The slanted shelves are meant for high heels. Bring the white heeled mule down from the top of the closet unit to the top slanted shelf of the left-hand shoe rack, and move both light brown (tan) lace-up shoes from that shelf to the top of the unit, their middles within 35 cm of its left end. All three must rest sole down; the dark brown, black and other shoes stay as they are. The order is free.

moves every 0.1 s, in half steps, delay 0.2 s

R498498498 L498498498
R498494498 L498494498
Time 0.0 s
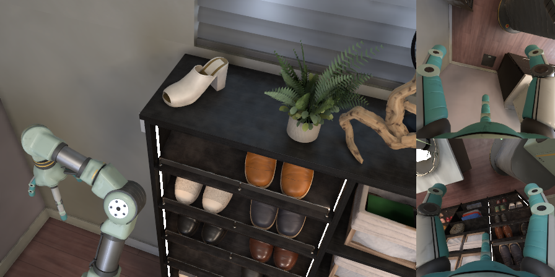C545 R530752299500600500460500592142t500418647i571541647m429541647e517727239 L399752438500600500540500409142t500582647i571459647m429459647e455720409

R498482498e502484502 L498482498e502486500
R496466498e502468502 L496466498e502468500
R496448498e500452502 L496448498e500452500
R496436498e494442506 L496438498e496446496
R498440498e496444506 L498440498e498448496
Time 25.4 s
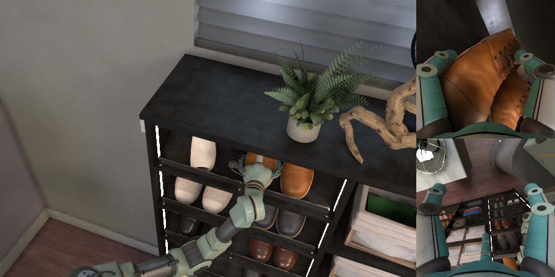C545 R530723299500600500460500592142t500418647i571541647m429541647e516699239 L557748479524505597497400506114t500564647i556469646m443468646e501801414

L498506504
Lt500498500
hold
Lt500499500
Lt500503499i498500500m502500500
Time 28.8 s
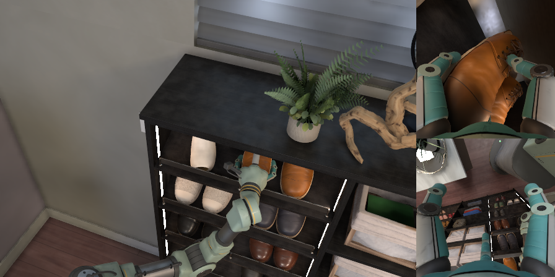C545 R530723299500600500460500592142t500418647i571541647m429541647e516699239 L551742470522506597500400506095t500550647i550472647m449471648e504800409

L446502416502492502500
L440504411504494502500
L433508403506492502500e504532418
L425514396508490501500e493540437
L422518394510490501500e485544457
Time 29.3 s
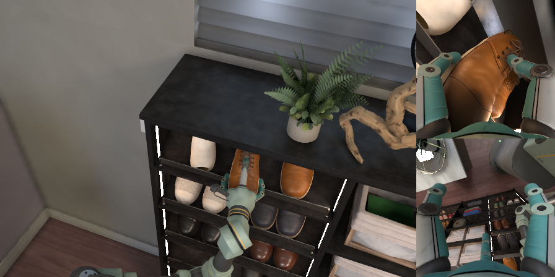C545 R530724299500600500460500592142t500418647i571541647m429541647e516699239 L538743451517505598501400504095t500550647i550472647m448471647e508807392

L417522398512490499500e478548470
L415520403514490497500e476548468
L408502413518488495500e480538468
L405478423523488494500e491516485
L408444439523490492500e510484499
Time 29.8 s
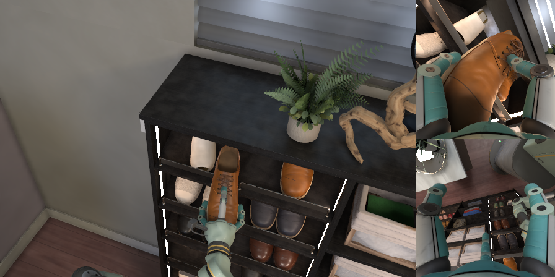C545 R530724299500600500460500592142t500418647i571541647m429541647e516699239 L521747427510497599501400497095t500550647i550472647m448471647e504817380

L415416458523492490500e527452510
L425394480519494491500e544414531
L434386499517496493500e545392537
L444382524508500495500e545378539
L455382545502504496500e538370535
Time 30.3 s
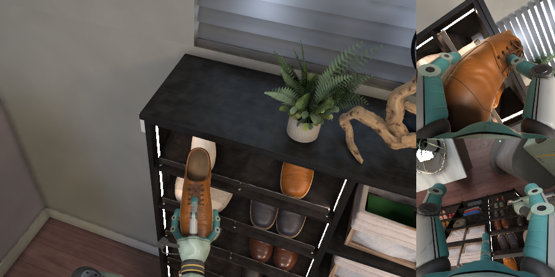C545 R530723299500600500460500592142t500418647i571541647m429541647e516699239 L501734414503480598496402481095t500550647i550472647m448471647e508811378

L465390566496508498500e525368544
L474400582492510499500i469517494m531518495
L481410599488512501500
L488420609486512503500
L491432618484514503500
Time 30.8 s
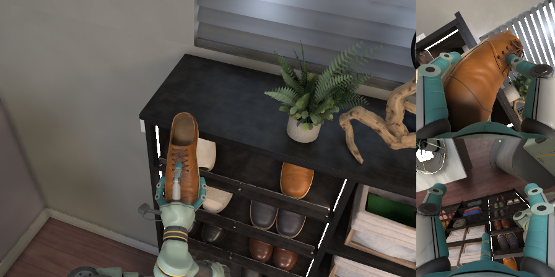C545 R530723299500600500460500592142t500418647i571541647m429541647e516699239 L492709425505480598493402481095t500550647i550472647m448471647e516781386

L495440620482516503500
L497448624480516505500
L497456626480516505500i468516494
L499464628479516507500
L498472630479516507500
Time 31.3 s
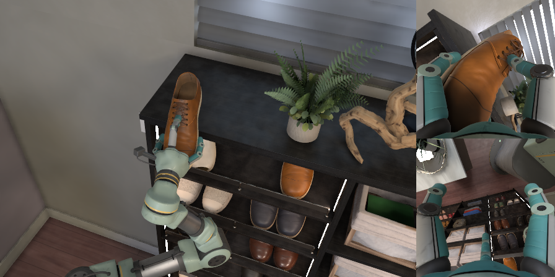C545 R530724299500600500460500592142t500418647i571541647m429541647e517699239 L491694452517495599494400496095t500550647i550472647m449471647e512758401

L500482630479516507500
L500492632479516507500
L501502626481516507500
L501508620483516507500
L501512598486514505500
